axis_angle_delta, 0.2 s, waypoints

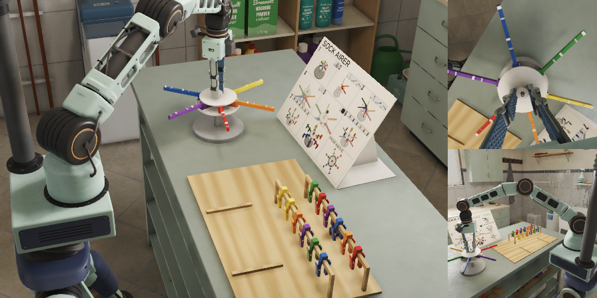R 499 441 997, 0 0 -100, 61 79 0, 27. Base. Camera 3 -1294 1980, 24 80 -55, 96 -28 0

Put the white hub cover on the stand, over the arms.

rotation: 0.75 -0.66 -0.02 0.1; gripper: 4.1
base: 0.0 0.0 0.0
